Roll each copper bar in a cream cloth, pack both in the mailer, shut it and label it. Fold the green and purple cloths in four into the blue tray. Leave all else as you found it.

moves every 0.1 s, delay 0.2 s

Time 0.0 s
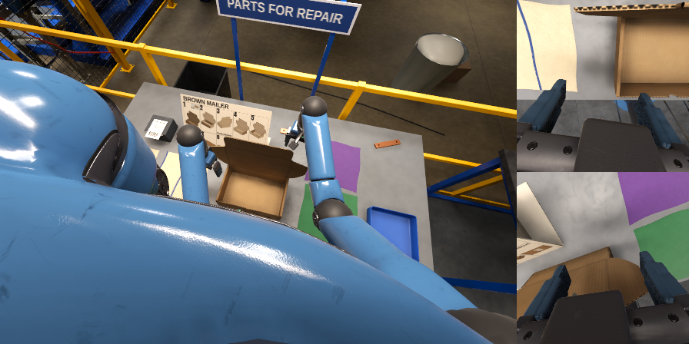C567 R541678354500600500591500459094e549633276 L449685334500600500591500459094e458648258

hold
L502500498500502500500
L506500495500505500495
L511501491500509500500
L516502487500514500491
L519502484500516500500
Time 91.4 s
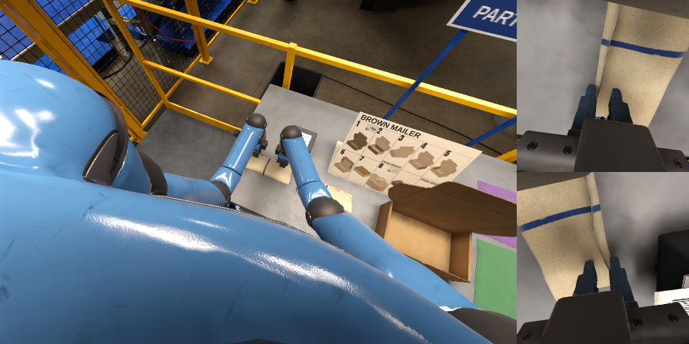C567 R529711353500600501540500591020e544632277 L498711366500600500459500409020e467645293

R506489493 L503491496
R509492490499500500513 L504493495500500500513
R516494484 L505495492
R524495477500500500508 L505495489500500500510
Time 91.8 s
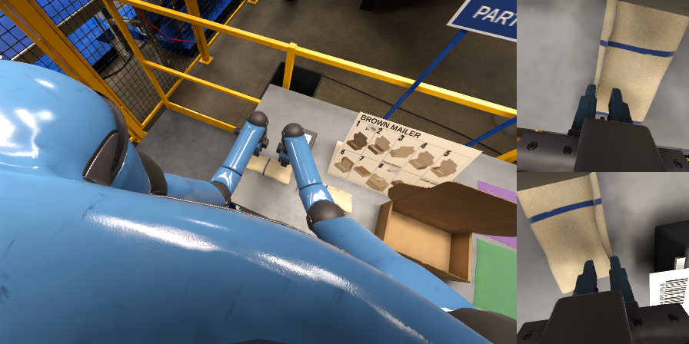C567 R531706351500600500541500591025e545634274 L499707365499600500459500409020e467646292

R530496471 L506496486
R534496469500500499508 L506497484500500500507
R535497468 L506498484
R534499469500500500505 L506499485500500500505
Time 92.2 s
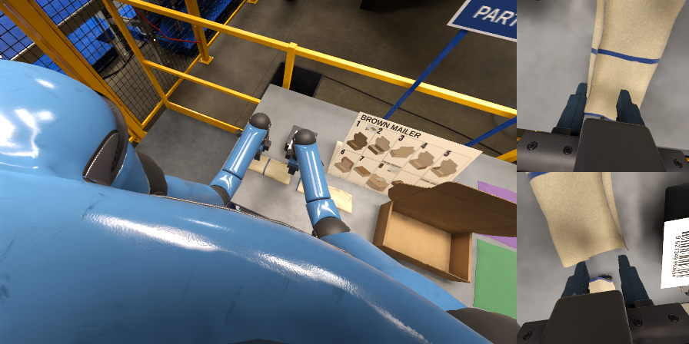C567 R541704342500600500541500591041e550641263 L502705361499600500459500409041e466646289

R531501472 L506500486
R529502474499500500504 L505501486500500500504
R529503475 L505502486
R528505476500500499503 L505503487500500500503
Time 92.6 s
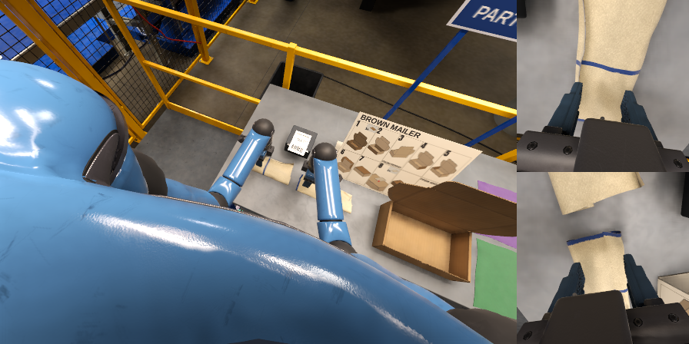C567 R555703329500600500541500591054e555646249 L504704354499600500459500409053e465648285

R525506478 L505504488
R522506481 L504504489
R516505486 L502503492
R510504491 L501502495
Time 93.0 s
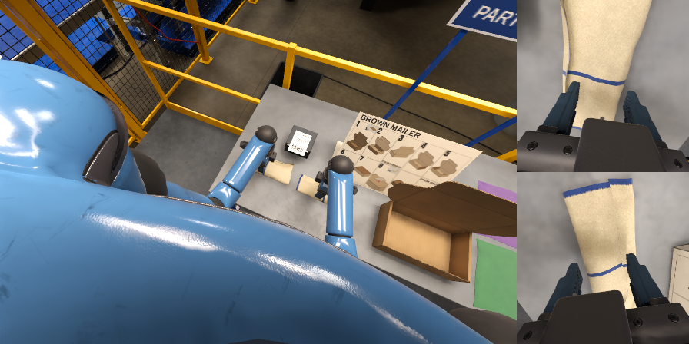C567 R568705318500600500541500591061e556648239 L507706348499600500459500409060e464648281

R505502496 L501501498
R502500499500500500504 L500500500500500500505
L500500500
hold
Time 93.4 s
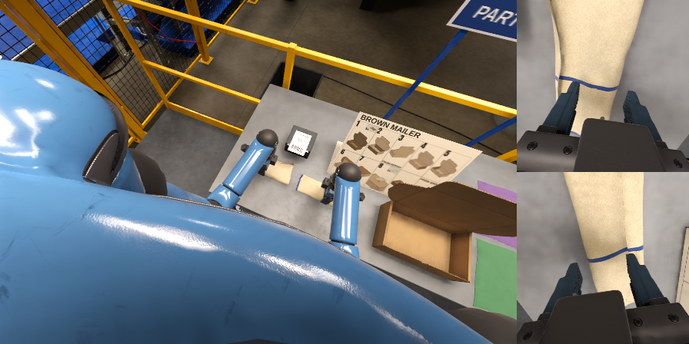C567 R573707314500600500541500591061e557649236 L507707346499600500459500409060e463648279

hold
L500500500500500500497
R500500500500500500497
hold
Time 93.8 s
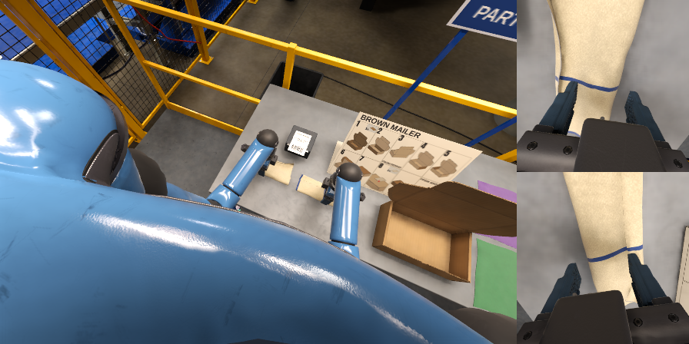C567 R573707314500600500541500591065e557649235 L507707346499600501459500409065e463648279

L500499500500500500507
hold
hold
R500507500 L500508500
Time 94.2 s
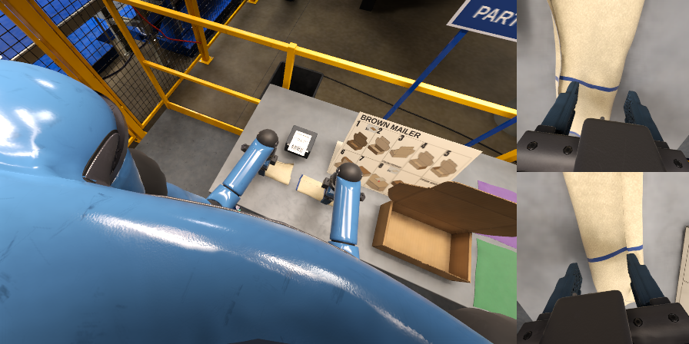C567 R573707314500600500541500591062e557649235 L507707346499600501459500409062e463648279

R499515500 L499516499
R499516500 L499516499499499499500
R500513499 L500513499
R500509499 L500509500
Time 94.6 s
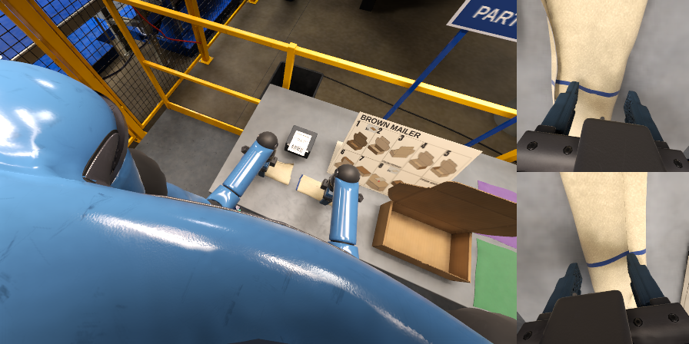C567 R573711314500600500541500591062e557649236 L507711346499600500459500409062e463648279

R500505499 L500505500
R500502500 L500502500
hold
hold
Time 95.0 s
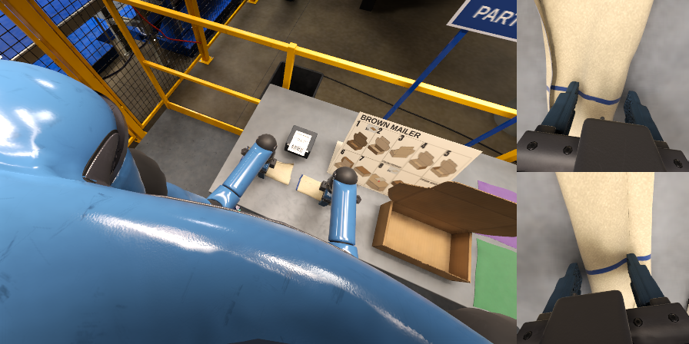C567 R573715314500600500541500591062e557649236 L507715346500600500460500408062e463648280

R500499500500499500478 L500500500500500500478
hold
R500500500
hold
hold
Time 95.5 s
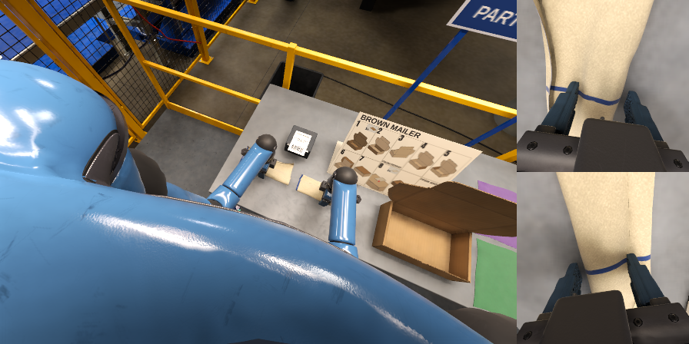C567 R573715314500600500540500592062e557649236 L507715346500600500460500408062e463648280

hold
hold
hold
hold
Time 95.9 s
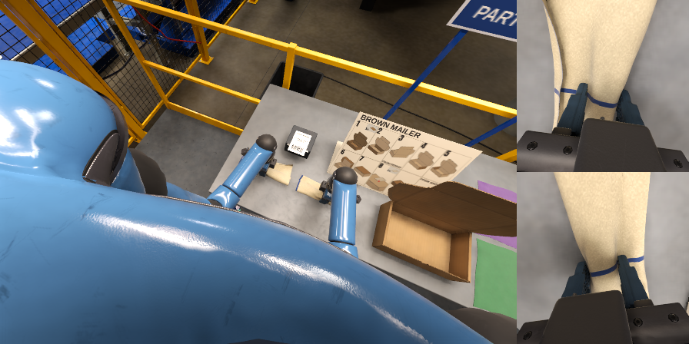C567 R573715314500600500540500592040e557649236 L507715346500600500460500408040e463648280

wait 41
R500500500500500500490 L500500500500500500490
R500500500500500500490 L500500500500500500490
R500499500500500500490 L500499500500500500490
L500499500500500500490
R500500500500500500490 L500500500500500500490
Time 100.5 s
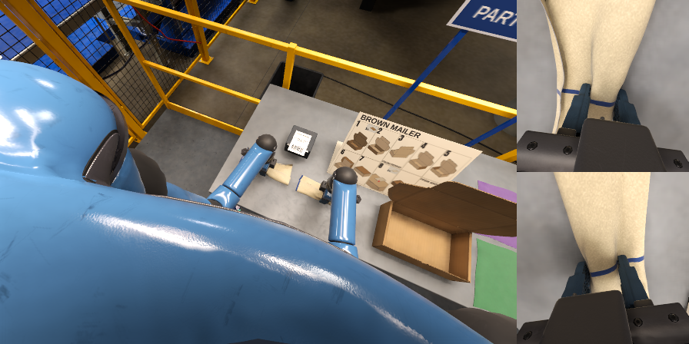C567 R573715314500600500540500592039e557649236 L507715346500600500460500408032e463648280

R500500500500500500490 L500499500500500500490
R500500500500500500490 L500499499500500500490
hold
hold
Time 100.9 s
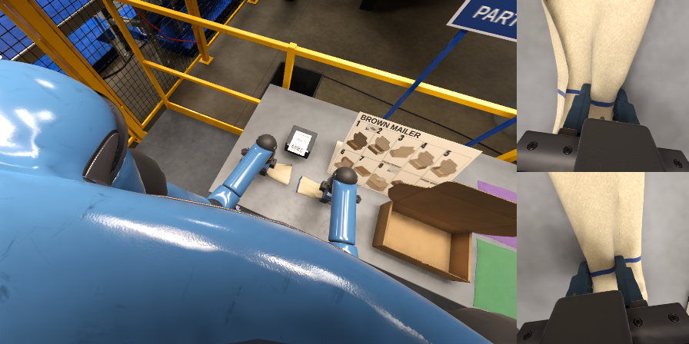C567 R573715314500600500540500592033e557649236 L507715346500600500460500408032e463648280

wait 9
R500496500 L500495500
R500492500 L500491500
R500487500500501500500 L500486500
R500482499 L500481500
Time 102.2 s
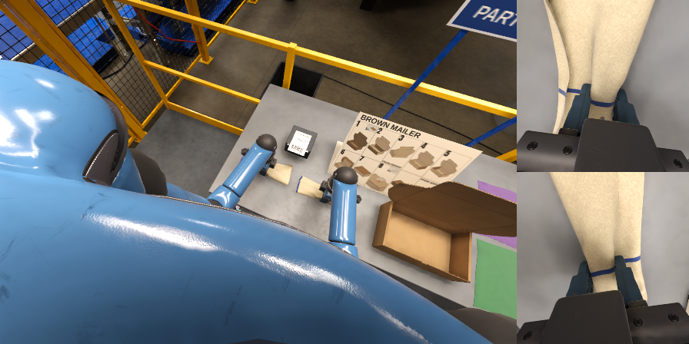C567 R573714313500600500540500592033e557649236 L507714345500600499460500408032e463648279

R500478499 L500478500501500500500
R499477499 L499477500
R497477500502500500500 L497477500502501499500
R493477501503500499500 L494477501503501499500
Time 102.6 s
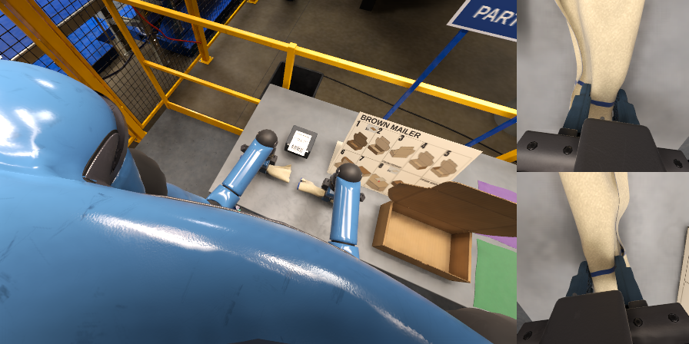C567 R573706313500600500541500591033e557649235 L507706346500600500460500409032e463648279

R486475502504500498500 L485475501504500498500
R478474503505500498500 L476474501505500498500
R471474503505500498500 L470474501505500498500
R468474503505500498500 L467474501505500498500
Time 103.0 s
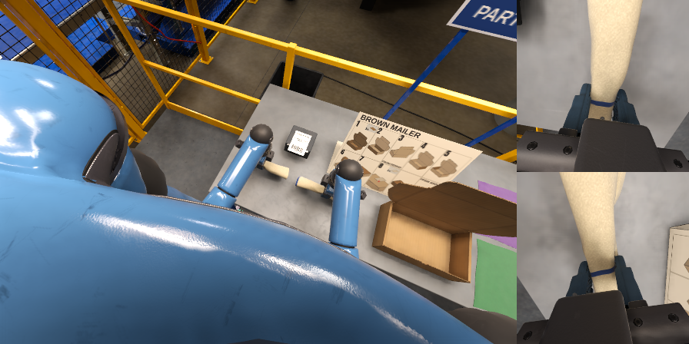C567 R568696314502600505541495591033e555649233 L502696346503600505459506409032e460649276

R468477504505500498500 L467477501505500498500
R469480504505500498500 L469480501505500498500
R469482504506500498500 L469482501506500498500
R469484503506500498500 L469484501506500498500
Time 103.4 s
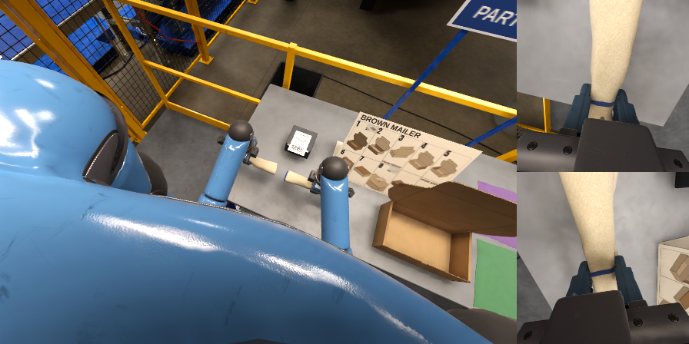C567 R555686316506599513541486590033e554649232 L488685347506599513459514410032e456649269

R472486503505500498500 L472486501505499498500
R475489503504500498500 L475489501505499498500
R481492502503500499500 L481492501504500499500
R488495501503500499500 L488495500
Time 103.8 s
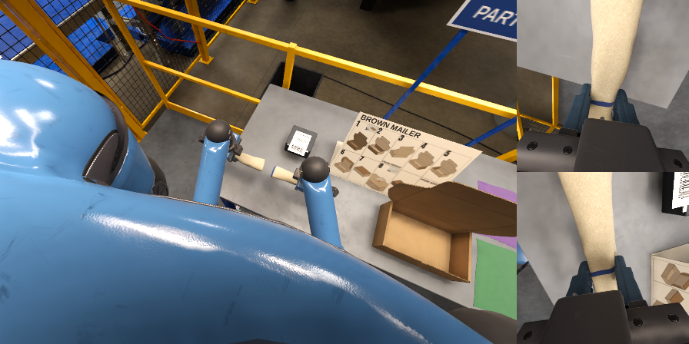C567 R542680318509597521540477589033e553649232 L476679347510597521461523411032e455649262

R494497501 L494497500501500500500
hold
hold
hold
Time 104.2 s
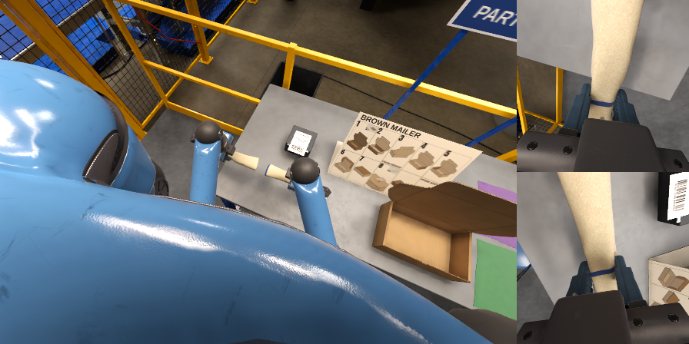C567 R537678318511597524540474588033e552649232 L471678348511596524461526412032e455649259

hold
hold
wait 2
R500496499 L500496499
R500489499e500491500 L500489499e500491500
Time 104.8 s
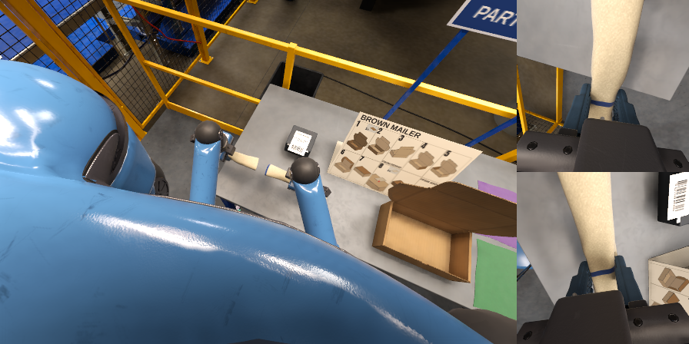C567 R537678318510597524540474588033e552649232 L471678348511596524461526412032e455649259

R500481499e500482500 L500482499e500482500
R500477499e500478501 L500477500e500478500
R500479499e500479500 L500478499e500479500
R500482499e500481500 L500482499e500481500
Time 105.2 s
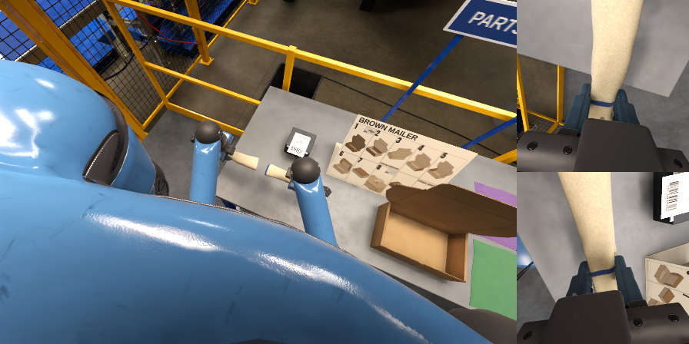C567 R537677318510597524540474588033e552650232 L471677347511597524461526412032e455650259

R500490499e500489499 L500490499e500489499
hold
hold
hold
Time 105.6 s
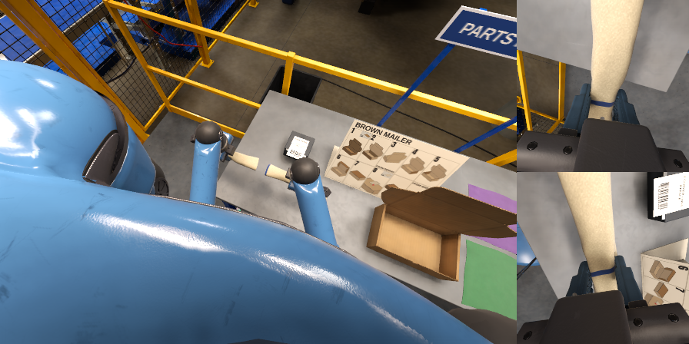C567 R537678318510597524540474588033e552649232 L471678348511596524461526412032e455649259

hold
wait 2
B500499500
B500496500
B500490500
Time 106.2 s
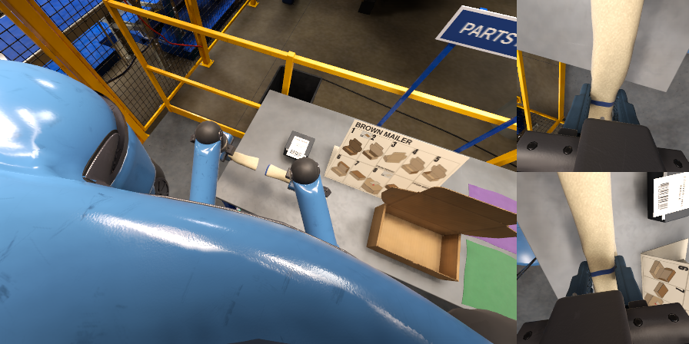C567 R537678318510597524540474588033e552649232 L471678348511597524461526412032e455649259

B500483500
B500477500
L503497498 B500471500
B500465500
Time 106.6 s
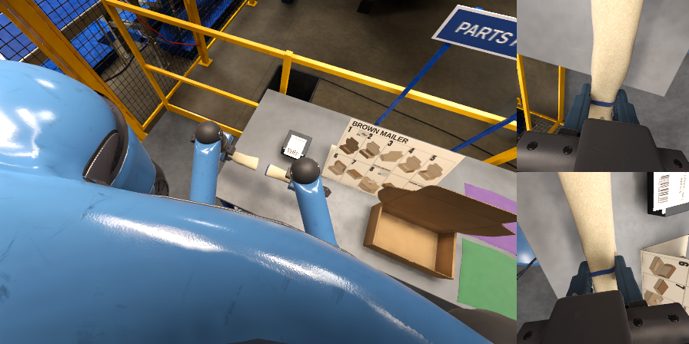C567 R537678318511597523540474588033e552649232 L471678347511597524461526412032e455649259

B500460500
B500456500
B501452500
B501448500
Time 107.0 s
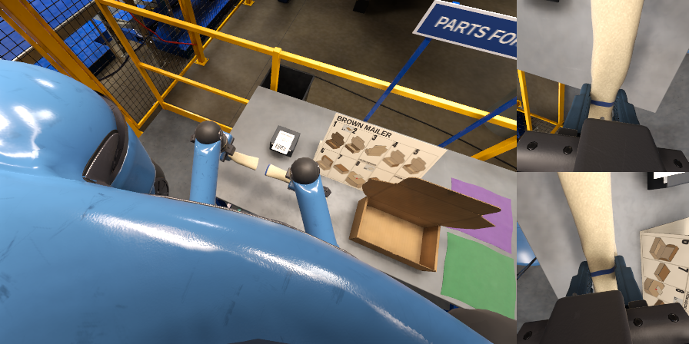C567 R537678318511597524540474588033e550649233 L471678348511596524461526412032e453649260

B500444500
B500442500
B500440500
R500498499 B500439500
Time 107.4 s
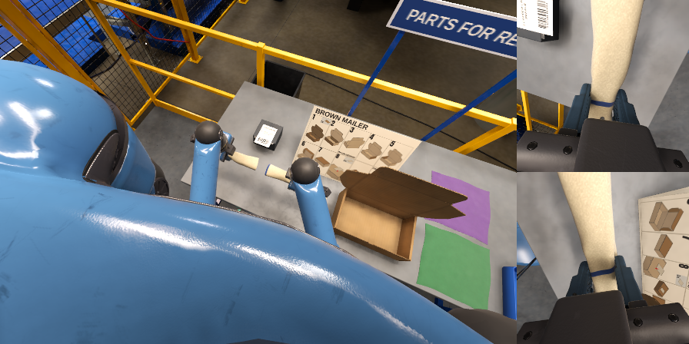C567 R537678318511597524540474588033e550649233 L471678347511597524461526412032e452649260

B500439500
B501439500
B501439500
B500441500
